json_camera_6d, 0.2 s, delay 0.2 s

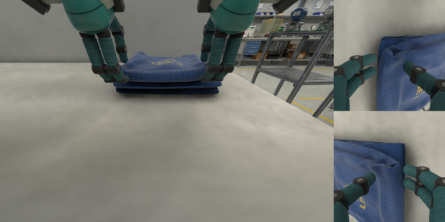R 89 -102 264, 0 44 90, 2 90 -44, 42, tips 0 -30 146, 12 29 146, -12 29 147. L -100 -98 260, 1 45 89, 0 -89 45, 42, tips 0 30 146, 12 -28 147, -12 -29 147. Base. Head 0 32. Camera 932, 0 -85 -53
{"right": {"position": [0.089, -0.102, 0.264], "rotation": [1.000, -0.013, 0.012, 0.017, 0.900, -0.436], "gripper": 0.042, "thumb": [0.000, -0.030, 0.146], "index": [0.012, 0.029, 0.146], "middle": [-0.012, 0.029, 0.147]}, "left": {"position": [-0.100, -0.098, 0.260], "rotation": [-1.000, 0.009, 0.010, -0.004, -0.893, 0.450], "gripper": 0.042, "thumb": [0.000, 0.030, 0.146], "index": [0.012, -0.028, 0.147], "middle": [-0.012, -0.029, 0.147]}, "base": [0.000, 0.000, 0.000], "head": [-0.001, 0.560]}

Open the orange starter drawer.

{"right": {"position": [0.093, -0.107, 0.229], "rotation": [1.000, -0.011, 0.014, 0.017, 0.817, -0.576], "gripper": 0.050, "thumb": [0.000, -0.034, 0.146], "index": [0.012, 0.033, 0.146], "middle": [-0.012, 0.033, 0.147]}, "left": {"position": [-0.103, -0.104, 0.226], "rotation": [-1.000, 0.012, 0.008, -0.005, -0.809, 0.588], "gripper": 0.050, "thumb": [0.000, 0.034, 0.146], "index": [0.012, -0.032, 0.147], "middle": [-0.012, -0.033, 0.147]}, "base": [0.000, 0.000, 0.000], "head": [-0.001, 0.560]}
